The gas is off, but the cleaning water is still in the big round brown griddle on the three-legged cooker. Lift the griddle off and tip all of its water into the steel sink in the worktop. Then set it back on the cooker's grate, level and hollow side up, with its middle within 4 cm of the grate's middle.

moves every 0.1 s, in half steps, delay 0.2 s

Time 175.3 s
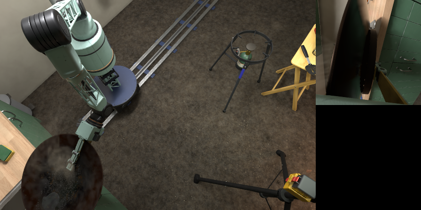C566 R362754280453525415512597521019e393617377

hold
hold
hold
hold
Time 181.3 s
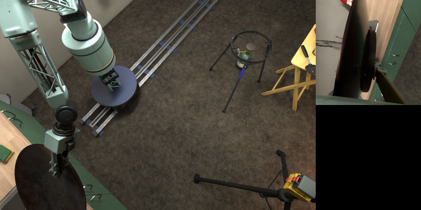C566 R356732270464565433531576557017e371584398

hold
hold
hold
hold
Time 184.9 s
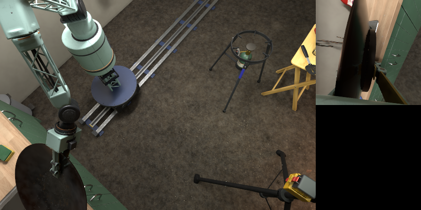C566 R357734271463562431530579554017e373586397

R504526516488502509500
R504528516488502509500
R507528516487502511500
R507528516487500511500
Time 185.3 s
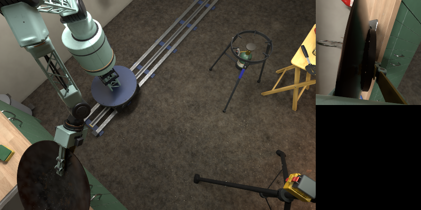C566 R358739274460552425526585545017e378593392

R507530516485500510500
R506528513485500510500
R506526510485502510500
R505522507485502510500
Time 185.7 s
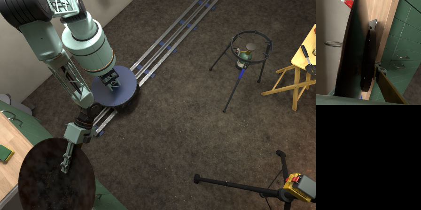C566 R360747277457539419519592534017e385604384

R505516507488502509500
R505512507489500507500
R504502505493500505500
R502498504494500503500
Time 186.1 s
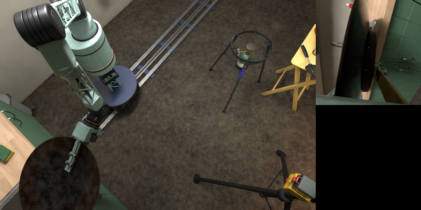C566 R361754279454526415512596523018e391617377

hold
hold
hold
hold
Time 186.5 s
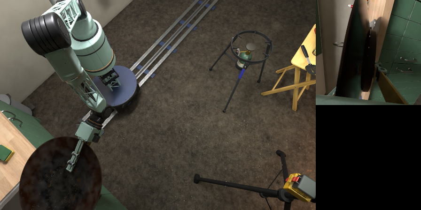C566 R361755279454524415511597521018e392619376

hold
hold
hold
hold
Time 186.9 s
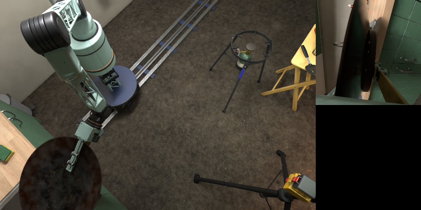C566 R361755279454524415511597521018e392619376

hold
hold
hold
hold
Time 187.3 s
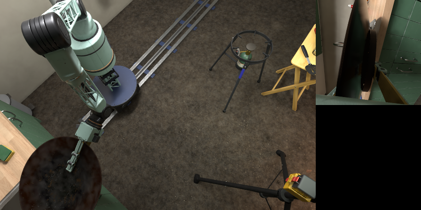C566 R361755279454524415511597521019e392620375

hold
hold
hold
hold
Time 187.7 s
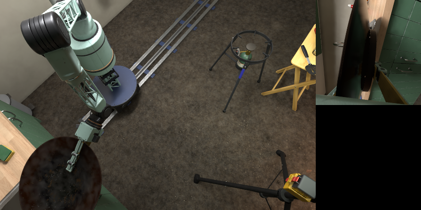C566 R361755279454524415511597521019e392619376

hold
hold
hold
hold
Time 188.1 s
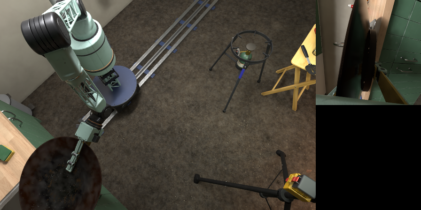C566 R361755279454525415512597522018e392619376

hold
hold
hold
R501488503
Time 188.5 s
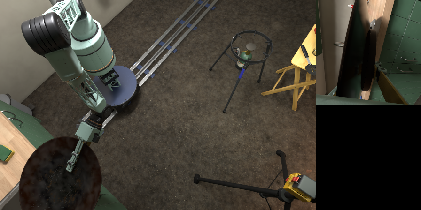C566 R361755279454524414511597521019e392619376

hold
hold
hold
hold
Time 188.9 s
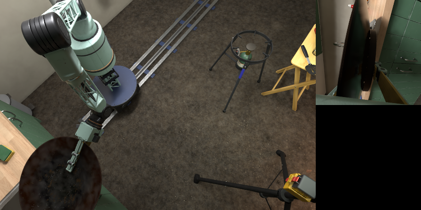C566 R361755279454524415511597521019e392619376

hold
hold
R499492502
R498496499496500502500
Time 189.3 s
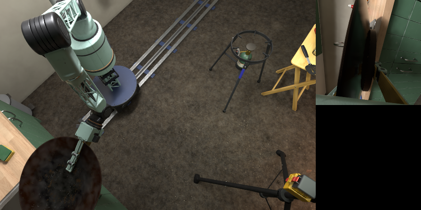C566 R361755279454524415511597521019e392619376

R495502493494500503500
R494506487490500506500
R491512483487500506500
R490514481486500508500
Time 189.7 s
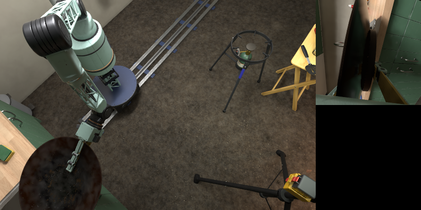C566 R361756278454521414510598519019e392624373

R488514477488502509500
R488512477486502508500
R490512481486500508500
R491510483486500508500
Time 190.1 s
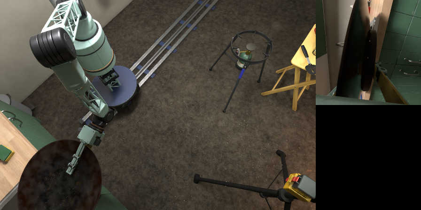C566 R359761274452513413507599512019e392634368

R494508487487498506500
R494504490491498504534
R496496495491498504500
R498486496491498504500
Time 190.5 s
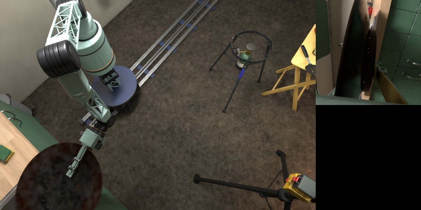C566 R357765272452506413502600505019e392644364

R497486498491500504500
R497494498494500503500
R497500498495500501500
R496502495
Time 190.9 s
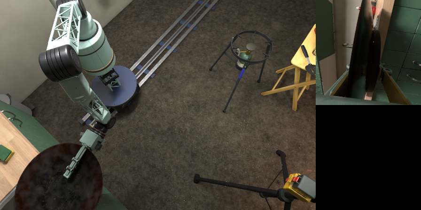C566 R357762271452500412500600500056e392646363

R494504490
R494502490
R494502490
R496502491502500501490
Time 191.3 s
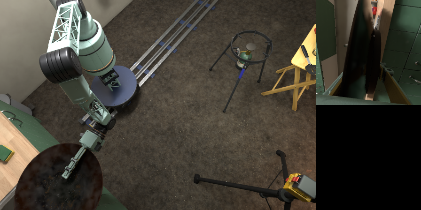C566 R356762269452498412499600498056e391648362

R496504491503500499500
R495506493504500498480
R495508493504500498500
R493506492504500498460
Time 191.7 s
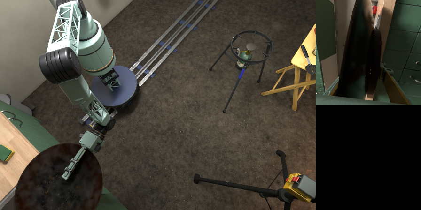C566 R356762269452499412499600499044e391647362

R495504493
hold
hold
hold
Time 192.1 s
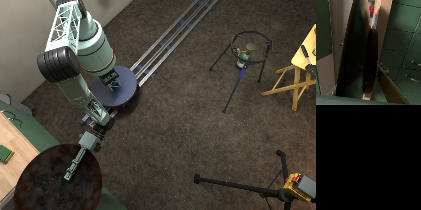C566 R355765268452503412502600503018e390646362

hold
hold
R499480497497502501500
R499472497495502501500
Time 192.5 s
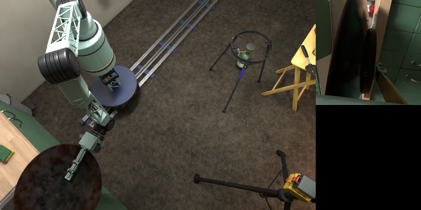C566 R355766268452502412501600502017e390647362

R499458497491502504500
R499444497484500507500
R501436503480502511500
R505430507474502513500
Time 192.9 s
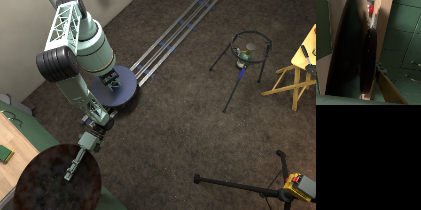C566 R355763268452504412502600504023e389642363

R513426514473500514500
R521422519470498515500
R534424522468496516500
R543432525467494518500
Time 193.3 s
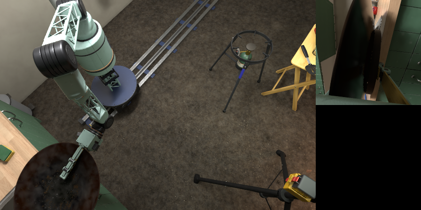C566 R357752271453499412500600499043e391637366

R558430527468490516500
R577440531470484512500
R596456535473482510500
R611472536473480510500
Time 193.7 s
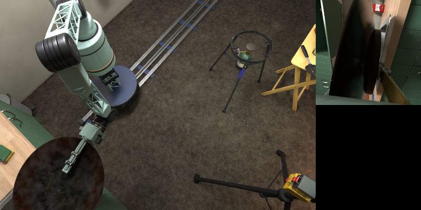C566 R367744277459492409498600492044e397633370

R627476536473478510500
R642474538474472508500
R653474543475466507500
R661476545475462504500
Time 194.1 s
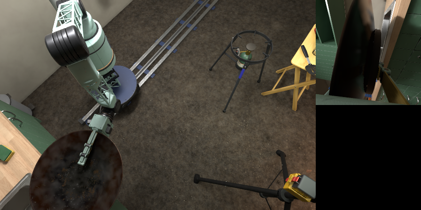C566 R390743286477491403499600491043e409632375

R665476550473462503500
R668476553472464500500
R670474562473464498500
R673474568475458495500
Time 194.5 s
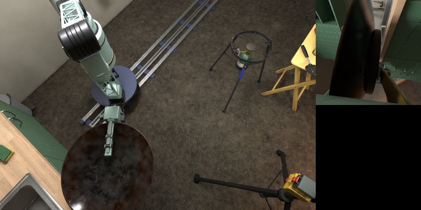C566 R423743297508491401502600491044e419633380

R669476575475456495500
R662478575473460494500
R663482581474460489500
R661484584476460486500
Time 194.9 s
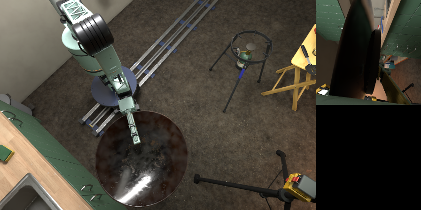C566 R458743313538491408504600492044e429633387

R657488591478462487500
R655492595479462485500
R653496598481464485500
R652498604482462483500
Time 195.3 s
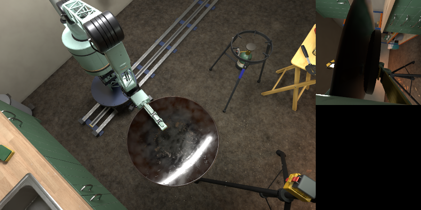C566 R494746333568489427507599492045e439636392

R647500609483462481500
R644502611484462479500
R640506613487464479500
R636508616487466479500
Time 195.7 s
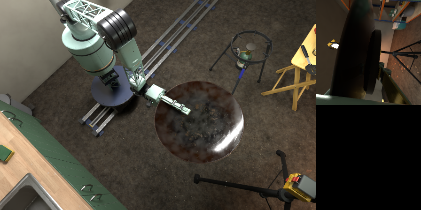C566 R521750353585489449509599494045e449642397

R632510620490468478500
R628514625492466477500
R624514629494466478500
R619516629494466478500
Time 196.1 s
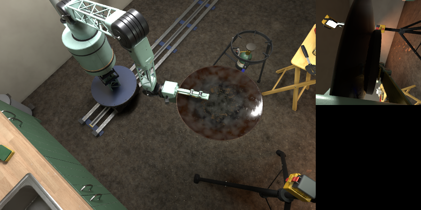C566 R548757377596488475511599496046e461650405

R614516631495470476500
R611520636500470477500
R606522640502472476500
R601522644502472476500
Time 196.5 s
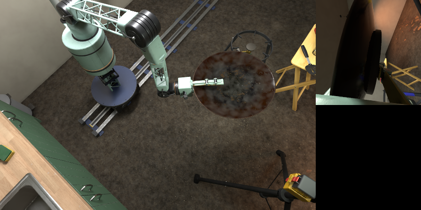C566 R572765403599488504512599499048e473661414

R594524645502474476500
R590524647504474477500
R584526646506474478500
R577524642508476479500
